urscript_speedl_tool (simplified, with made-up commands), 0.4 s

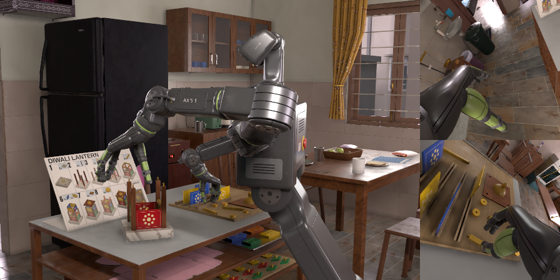R 0 516 2031, 0 100 0, 81 0 58, 22, tips 15 28 125, 24 65 126, 6 65 126, -10 40 66, -21 39 60. L -208 248 1196, 0 100 0, 95 1 -31, 96, tips 15 12 123, 21 -106 124, 4 -106 125, -13 -107 122, -28 -104 102. Base. Camera 574, 0 12 99, 100 -1 0

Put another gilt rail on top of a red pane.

right: speedl(in_tool([-0.002, -0.001, 0.005, 0.00, 0.00, 0.01]), a=5)
right: rq_move(196)
right: set_thumb([0.000, 0.000, 0.000])
right: set_index([0.000, 0.000, 0.000])
right: set_middle([0.000, 0.000, 0.000])
right: set_ring([0.000, 0.000, 0.000])
right: set_little([0.000, 0.000, 0.000])
left: speedl(in_tool([-0.001, 0.000, 0.000, 0.00, 0.00, 0.00]), a=5)
left: rq_move(0)
left: set_thumb([0.000, 0.000, 0.000])
left: set_index([0.000, 0.000, 0.000])
left: set_middle([0.000, 0.000, 0.000])
left: set_ring([0.000, 0.000, 0.000])
left: set_little([0.000, 0.000, 0.000])
set_base([0.000, 0.000, 0.000])
